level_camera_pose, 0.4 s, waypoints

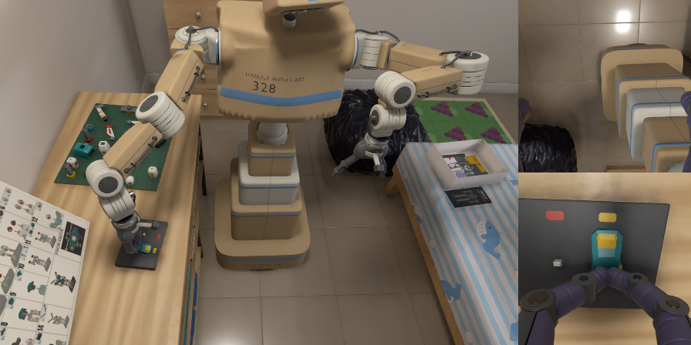R -303 950 446, 0 100 0, -9 0 -100, 0, tips 0 -3 144, 0 7 145. L 356 788 620, 0 100 0, -100 0 -6, 126, tips 0 75 146, 0 -74 147. Base. Camera 1784, 5 79 61, 100 -7 0
R424738361500600500491500400000t500500500i500500500 L589697405500600500400500494126t500500500i500500500 B500500500

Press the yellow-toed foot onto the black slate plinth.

R424736362500600500491500400014t500487502i500508502
